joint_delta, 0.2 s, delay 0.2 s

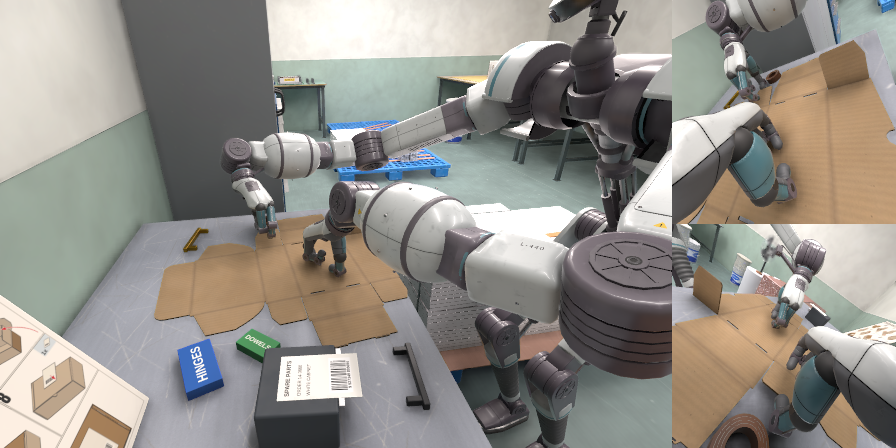R joints 82 44 -38 66 104 -95 -85, 775 -353 15, -2 19 -98, -14 97 19, 30, tips 24 23 134, 25 92 135, 9 54 93. L joints 105 25 -89 103 62 -52 19, 668 -153 -1, 0 0 -100, -45 89 0, 15, tips 24 -33 131, 26 -83 132, 9 -54 91. Torso joints 375. Base. Camera 892 564 496, -30 -84 -44, -94 34 -2

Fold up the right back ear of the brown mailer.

R472492565461621509508499t500502500i500500500m500500500 L494499495496493504499506t500504503i499497503m500500500 B500500500
